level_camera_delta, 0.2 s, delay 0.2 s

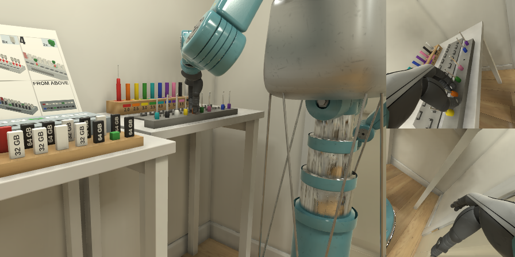R 533 392 1109, 0 100 1, -61 -1 79, 96, tips 15 -12 123, 21 106 124, 4 106 125. L 7 122 958, 0 100 0, 7 0 -100, 21, tips 16 -29 124, 24 -65 125, 6 -65 125. Base. Camera 962, 0 19 98, 100 -2 0

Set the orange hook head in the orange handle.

R500500500t500500500i500500500 L500500500500500500491t500496500i500505500m500505500
